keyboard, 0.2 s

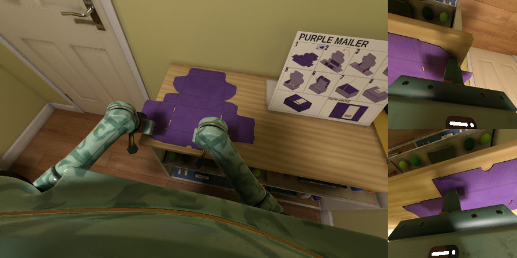R 63 548 243, 8 94 33, -97 1 23, 0. L -188 555 299, 6 94 34, -98 -1 21, 0. Base. Camera 570, 0 88 48, 100 0 0

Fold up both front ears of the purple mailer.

L> d2 r11
